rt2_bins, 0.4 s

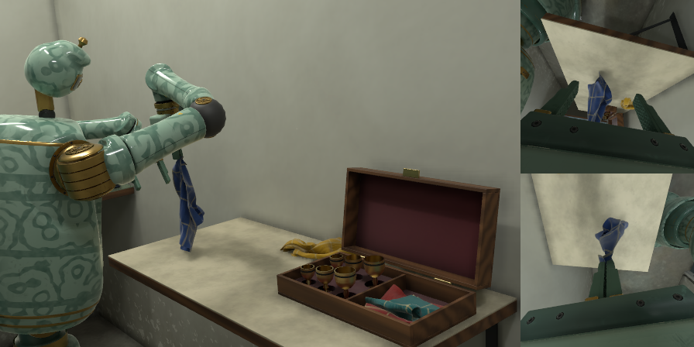R 453 46 284, 10 -1 -100, -95 -28 -9, 1. L 459 237 177, 2 -61 -79, 100 2 0, 90. Base. Camera -373 -1504 586, 57 80 -21, 80 -59 -8

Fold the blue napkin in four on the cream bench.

0 132 125 123 128 130 128 255 127 124 128 132 129 128 53 128 128 128
